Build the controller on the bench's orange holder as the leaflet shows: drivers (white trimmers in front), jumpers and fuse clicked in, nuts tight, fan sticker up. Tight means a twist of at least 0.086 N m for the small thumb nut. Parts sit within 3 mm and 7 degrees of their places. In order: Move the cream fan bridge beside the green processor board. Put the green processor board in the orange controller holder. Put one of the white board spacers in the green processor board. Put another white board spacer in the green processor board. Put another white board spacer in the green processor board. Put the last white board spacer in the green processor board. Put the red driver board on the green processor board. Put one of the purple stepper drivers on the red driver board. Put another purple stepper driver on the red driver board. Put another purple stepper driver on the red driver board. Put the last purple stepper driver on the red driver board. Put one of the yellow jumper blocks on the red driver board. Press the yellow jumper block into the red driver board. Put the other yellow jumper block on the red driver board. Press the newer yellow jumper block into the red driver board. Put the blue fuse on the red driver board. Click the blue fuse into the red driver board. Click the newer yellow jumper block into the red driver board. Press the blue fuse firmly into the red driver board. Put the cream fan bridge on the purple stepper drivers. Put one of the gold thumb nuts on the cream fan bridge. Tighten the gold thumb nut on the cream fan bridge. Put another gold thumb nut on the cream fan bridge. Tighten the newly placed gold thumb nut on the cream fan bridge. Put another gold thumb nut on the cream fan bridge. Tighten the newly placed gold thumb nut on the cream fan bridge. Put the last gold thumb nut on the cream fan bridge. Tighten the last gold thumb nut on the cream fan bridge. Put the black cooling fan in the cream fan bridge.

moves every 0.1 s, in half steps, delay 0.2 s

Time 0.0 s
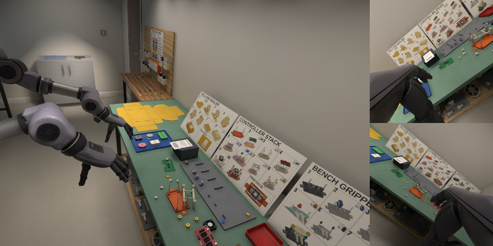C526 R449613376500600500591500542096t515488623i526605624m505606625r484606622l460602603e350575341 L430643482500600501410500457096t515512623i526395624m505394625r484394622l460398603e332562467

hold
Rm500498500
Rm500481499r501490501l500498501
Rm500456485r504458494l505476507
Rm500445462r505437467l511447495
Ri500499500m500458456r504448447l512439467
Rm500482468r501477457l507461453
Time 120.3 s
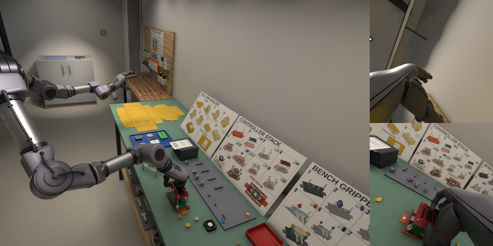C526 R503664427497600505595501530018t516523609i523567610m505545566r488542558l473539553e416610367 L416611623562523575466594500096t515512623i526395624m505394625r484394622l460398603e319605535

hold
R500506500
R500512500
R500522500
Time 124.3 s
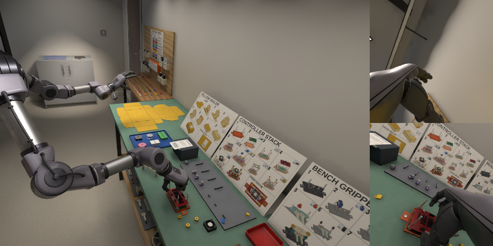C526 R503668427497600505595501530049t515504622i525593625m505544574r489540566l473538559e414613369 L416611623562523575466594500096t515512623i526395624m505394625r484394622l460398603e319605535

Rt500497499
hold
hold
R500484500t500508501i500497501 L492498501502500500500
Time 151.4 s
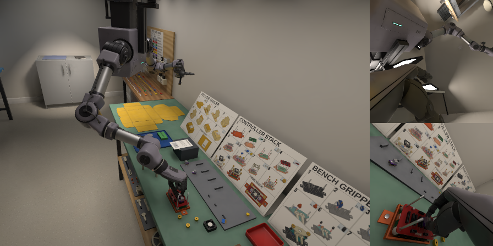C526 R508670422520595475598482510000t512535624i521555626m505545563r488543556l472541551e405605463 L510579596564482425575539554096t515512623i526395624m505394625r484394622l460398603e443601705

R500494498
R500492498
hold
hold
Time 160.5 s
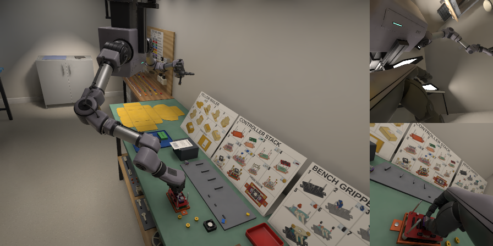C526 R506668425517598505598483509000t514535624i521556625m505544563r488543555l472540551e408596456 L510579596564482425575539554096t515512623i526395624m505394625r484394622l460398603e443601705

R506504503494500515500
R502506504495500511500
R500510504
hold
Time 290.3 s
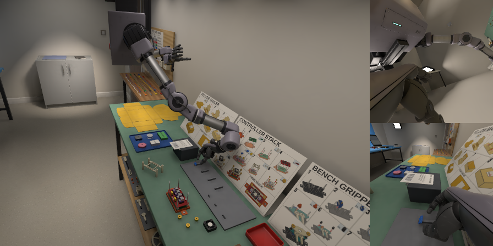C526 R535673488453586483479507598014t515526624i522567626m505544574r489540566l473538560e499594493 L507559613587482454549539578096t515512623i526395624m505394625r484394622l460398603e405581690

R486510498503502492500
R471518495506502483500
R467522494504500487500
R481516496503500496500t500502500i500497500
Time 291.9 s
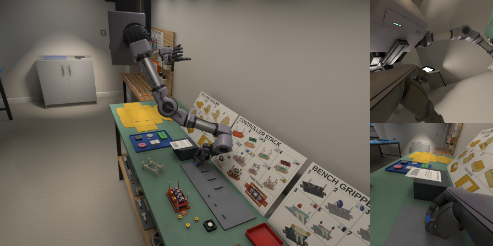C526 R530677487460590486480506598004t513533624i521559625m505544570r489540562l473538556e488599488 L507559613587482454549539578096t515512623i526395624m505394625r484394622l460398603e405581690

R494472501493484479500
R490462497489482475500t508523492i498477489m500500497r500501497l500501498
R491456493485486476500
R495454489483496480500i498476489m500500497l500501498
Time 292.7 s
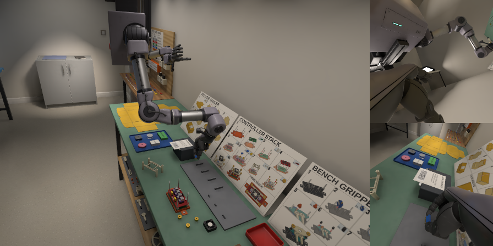C526 R529662483485593466475530592004t513533624i521559626m505545563r488542556l473539552e467602476 L507559613587482454549539578096t515512623i526395624m505394625r484394622l460398603e405581690

R493476477477534495500
R495486474477538497500
R495494474480542498500
R495498474482544498500
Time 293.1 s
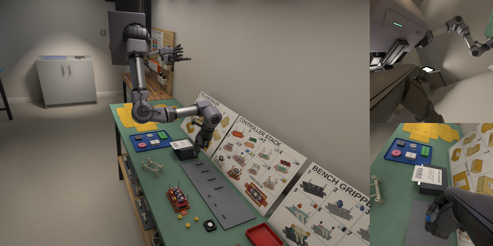C526 R527655478481586453498547588004t513533624i522559626m505545563r488543555l472540551e461600470 L507559613587482454549539578096t515512623i526395624m505394625r484394622l460398603e405581690

R495500472482544498500
R495502472482544498500
R495502472481544496500t508523491l500501500
R495502472481544496500
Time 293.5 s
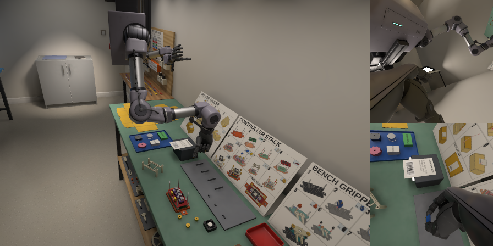C526 R525655472466580450526559576004t513533624i522559626m505545563r488543555l472540551e459599467 L507559613587482454549539578096t515512623i526395624m505394625r484394622l460398603e405581690

R493502473481544494500
R495500472481542494500
R495500472481540492500
R494500470481542492500
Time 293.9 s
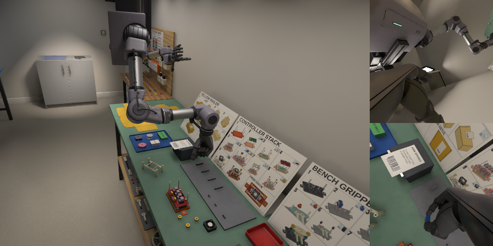C526 R524655466452575453551567555005t515532624i522559626m505545563r488543555l472540551e457597465 L507559613587482454549539578096t515512623i526395624m505394625r484394622l460398603e405581690

R493500473483540490500
R492500471483540490500
R492500471482540488500
R493500473482538488500
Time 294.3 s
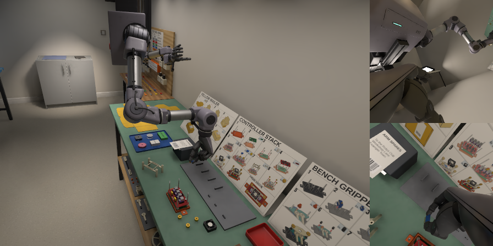C526 R522655460443572460568568527005t515532624i522559626m505545563r488543555l472540551e455595462 L507559613587482454549539578096t515512623i526395624m505394625r484394622l460398603e405581690

R491500473484538488500
R493500473484536486500
R492498469482536484500
R490500471484534484500
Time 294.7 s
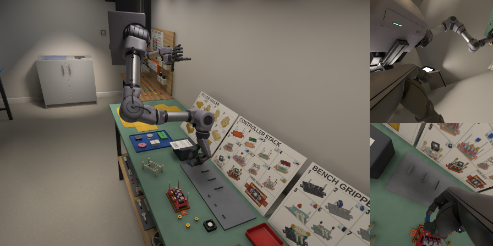C526 R520655455439573468577563497005t515532624i522559626m505545563r488543555l472540551e452593459 L507559614587482454549539578096t515512623i526395624m505394625r484394622l460398603e405581690

R491500473486534484500
R491498473486534484500
R491498473484532482500
R491500473486530482500
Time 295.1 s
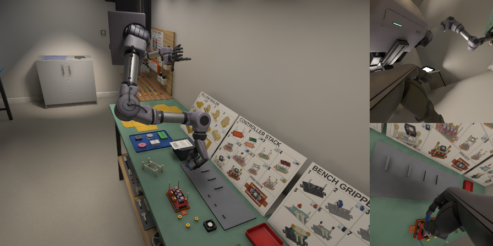C526 R518655449441577475580552469005t515532624i522559626m505545563r488543555l472540551e448590455 L507559613587482454549539578096t515512623i526395624m505394625r484394622l460398603e405581690

R490498471486530482500
R490498471485530480500
R489500473487528479500
R487500473487528479500
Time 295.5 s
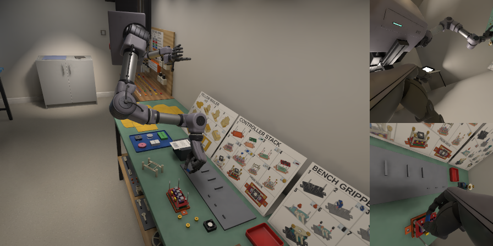C526 R517654442447582480576536446005t515532624i522559626m505545563r488543555l472540551e445587452 L507559613587482454549539578096t515512623i526395624m505394625r484394622l460398603e405581690

R488498471487528477500
R491498473489526477500t504524491
R489498473489526477500
R489500473489526477500
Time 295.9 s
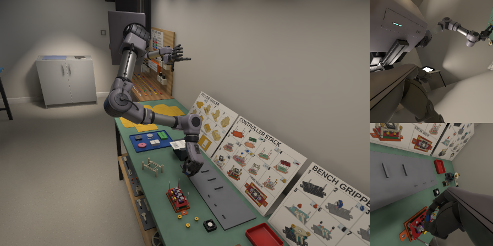C526 R515655437456588482569520430005t515532624i522559626m505545563r488543555l472540551e441583449 L507559613587482454549539578096t515512623i526395624m505394625r484394622l460398603e405581690

R489504473491526477500
R489510473493528475500
R489516475493530475500
R489526477495532478500
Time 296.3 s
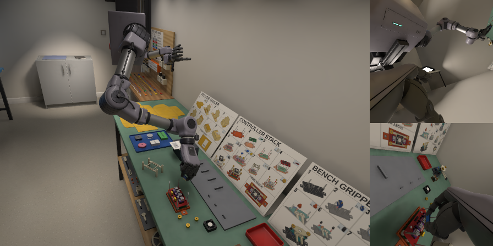C526 R513655431470594483553502415005t514533624i522559626m505545563r488543555l472540551e438579447 L507559613587482454549539578096t515512623i526395624m505394625r484394622l460398603e405581690

R492532481498532480500
R494534485500530484500
R495536489501528488500
R497532492501520492500
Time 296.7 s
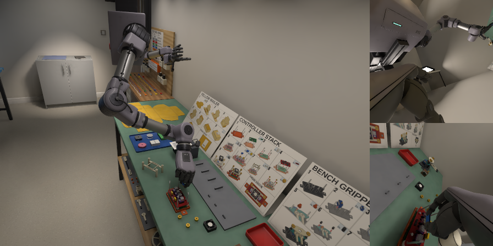C526 R511661426482597486531493405005t514533624i522559626m505545563r488543555l472540551e436583450 L507559613587482454549539578096t515512623i526395624m505394625r484394622l460398603e405581690

R500526496501512496500
R500516498500506498500
R498510500
hold
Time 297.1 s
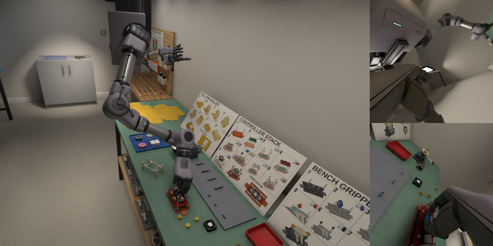C526 R511667425485598490518493402005t514533624i522559626m505545563r488543555l472540551e437589455 L507559613587482454549539578096t515512623i526395624m505394625r484394622l460398603e405581690

Rt507524491
hold
hold
R502502502488504499500
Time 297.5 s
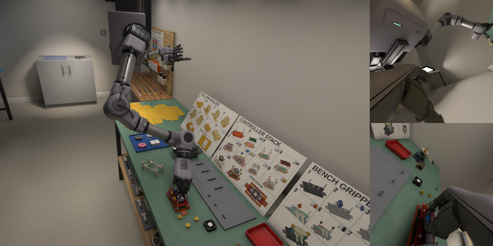C526 R511668425485598489518492402005t514532624i522559626m505545563r488543555l472540551e437590456 L507559613587482454549539578096t515512623i526395624m505394625r484394622l460398603e405581690

R505506505476508499500
R501508510482506498500
R499508504
R498504496
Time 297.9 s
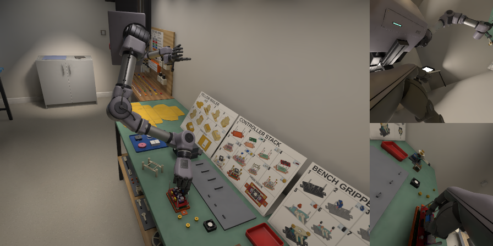C526 R511669426485597480514482403005t515532624i522559626m505545563r488543555l472541551e438595461 L507559614587482454549539578096t515512623i526395624m505394625r484394622l460398603e405581690

R500502502
R499500504
hold
R498502502504500503500
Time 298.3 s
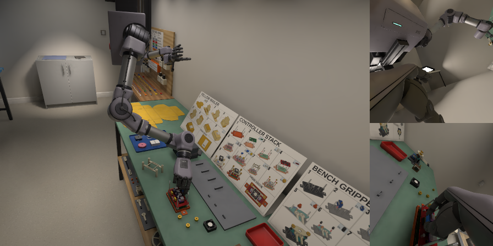C526 R511670426486597479514481403005t515532624i521559625m505545563r488543555l472541551e438596464 L507559613587482454549539578096t515512623i526395624m505394625r484394622l460398603e405581690

R500502500509500505500
R501502496515500506500
R503502494517500508500
R503502494513500506500
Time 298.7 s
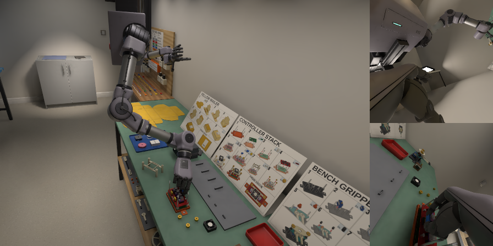C526 R511670426483597483514485402005t515532624i522559625m505545563r488543555l472541551e438596463 L507559613587482454549539578096t515512623i526395624m505394625r484394622l460398603e405581690

R503502496509500505500
R500504498502500502500
R498506502496500499500
hold
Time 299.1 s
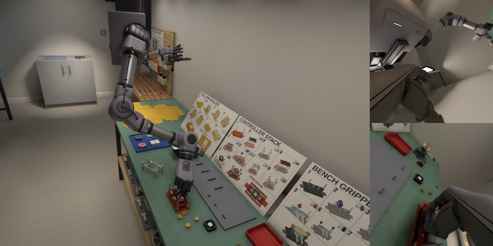C526 R511670425479597491515494401005t515532624i521559625m505545563r488543555l472541551e441593459 L507559613587482454549539578096t515512623i526395624m505394625r484394622l460398603e405581690

hold
hold
hold
Rt505525490i498476489
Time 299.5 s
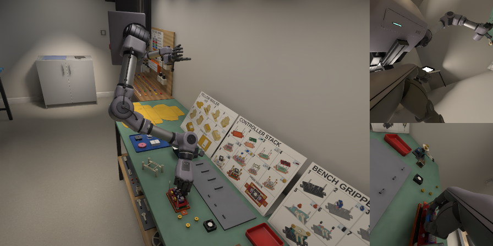C526 R511670425480597489515492401005t515532624i521559625m505545563r488543555l472541551e440594460 L507559613587482454549539578096t515512623i526395624m505394625r484394622l460398603e405581690

R498506500
R498508500
R498510502
hold
hold
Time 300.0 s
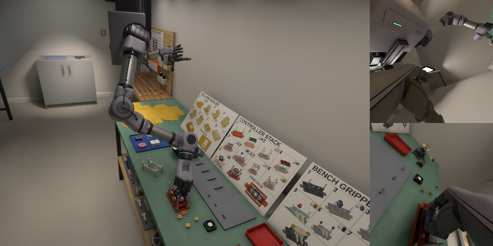C526 R511671425480597489515492401005t514533624i521559625m505545563r488543555l472541551e441594460 L507559613587482454549539578096t515512623i526395624m505394625r484394622l460398603e405581690

R496508502
hold
hold
Rt508525490
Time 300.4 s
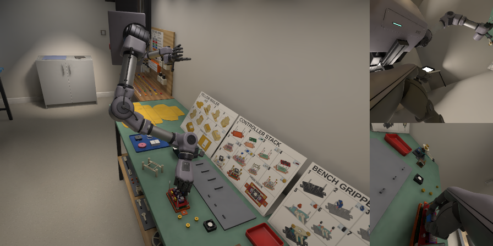C526 R511671425480597489515492401004t513533624i522559625m505545563r488543555l472541551e441594460 L507559613587482454549539578096t515512623i526395624m505394625r484394622l460398603e405581690

hold
R498510502
hold
R496512502
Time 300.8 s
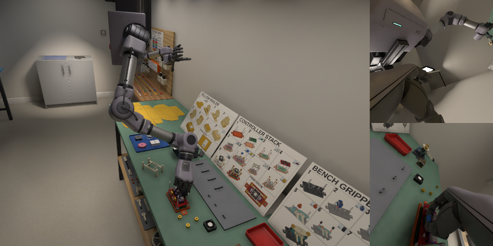C526 R511671425480597489515492401004t513533624i522559626m505545563r488543555l472541551e440594460 L507559613587482454549539578096t515512623i526395624m505394625r484394622l460398603e405581690

R496512502
hold
R498506502500502498500
hold
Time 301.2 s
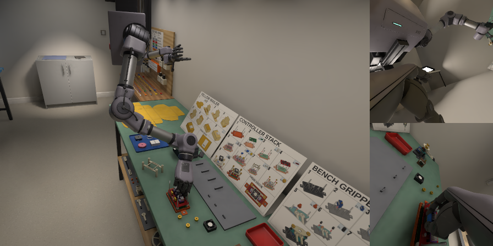C526 R511672425480597489515492401004t514533624i522559626m505545563r488543555l472541551e441595461 L507559613587482454549539578096t515512623i526395624m505394625r484394622l460398603e405581690

R498506502500500500500t508524491i498475488
hold
R500504502t508522492i498477489
R500502500
R500496500t507521492i498478490
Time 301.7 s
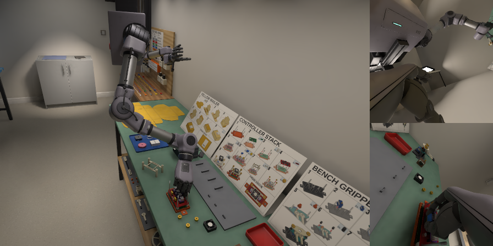C526 R511672425480597489515492401004t514533624i522559626m505545563r488543555l472541551e441595461 L507559613587482454549539578096t515512623i526395624m505394625r484394622l460398603e405581690

R500492500t507521493i498479491
hold
R502496500t506521493
hold
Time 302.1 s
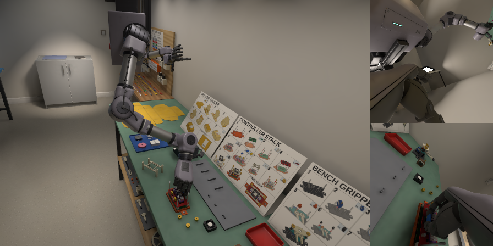C526 R511671425480597489515492401005t515532624i522559625m505545563r488543555l472541551e440594460 L507559613587482454549539578096t515512623i526395624m505394625r484394622l460398603e405581690

hold
hold
Rt505521493i498480492
hold
R502500500
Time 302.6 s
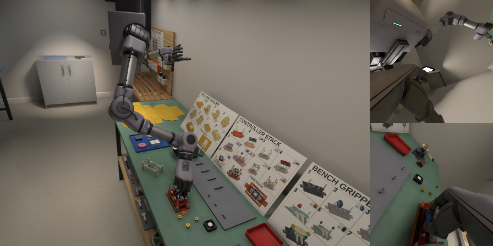C526 R511671425480597489515492401006t516532624i522559625m505545563r488543555l472541551e440594460 L507559613587482454549539578096t515512623i526395624m505394625r484394622l460398603e405581690

hold
hold
R502494500t505523491i498479490
R502488500t506525490i498477489
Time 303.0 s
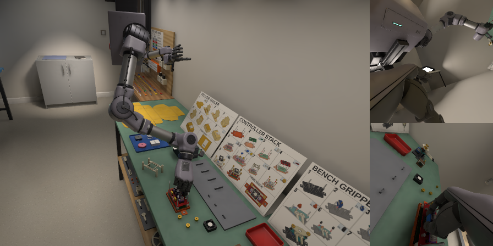C526 R511671425480597489515492401005t515532624i521559626m505545563r488543555l472541551e440594460 L507559613587482454549539578096t515512623i526395624m505394625r484394622l460398603e405581690

R502488500
R502490500
hold
hold
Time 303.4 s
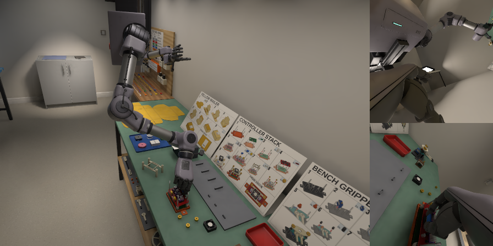C526 R511669425480597489515492401005t515532624i521559626m505545563r488543555l472541551e440593459 L507559613587482454549539578096t515512623i526395624m505394625r484394622l460398603e405581690

hold
R502502502490498501500
R502504504480496504500
R503506506476496505500
